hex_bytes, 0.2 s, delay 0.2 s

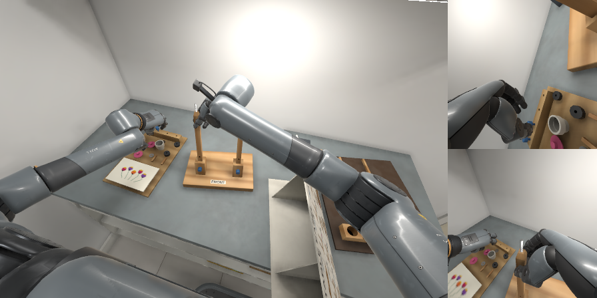R -89 426 493, -59 80 -10, 7 17 98, 11, tips 17 34 123, 25 61 126, 6 62 124, -13 54 121. L -286 552 593, -27 87 42, -67 14 -73, 30, tips 17 -23 124, 26 -70 124, 6 -70 124, -13 -40 67. Base. Head 17 49. Camera 684, 0 75 66, 100 0 0

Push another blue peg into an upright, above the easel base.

800800800800800800FFF8008008008008008008008008008008008007387B387873B92D623B14800800800800800800800800800800800800800800800800800
